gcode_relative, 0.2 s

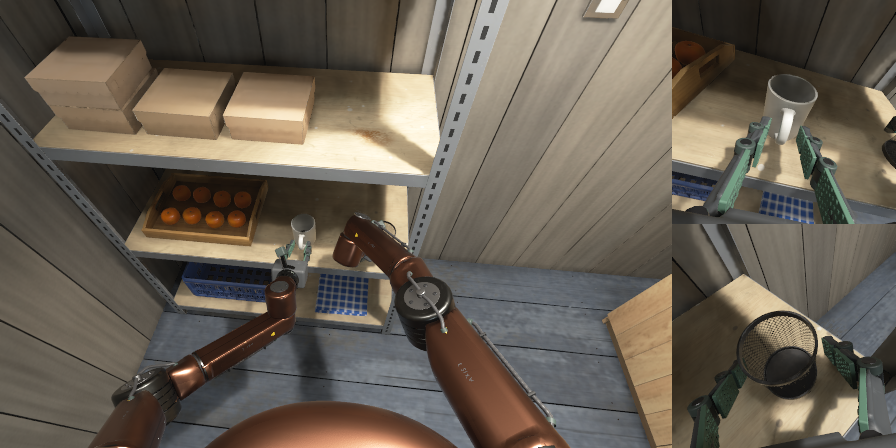R 824 -77 55, 64 -39 -66, -51 -86 0, 104. L 752 188 73, 89 0 -46, 0 -100 0, 40. Camera 147 8 1034, 59 6 -80, 10 -99 0

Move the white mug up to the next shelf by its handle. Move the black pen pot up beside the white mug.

T1 G91 G1 X-0.3 Y0.4 Z0.1
T2 G91 G1 X0.4 Y0.2 Z0.0
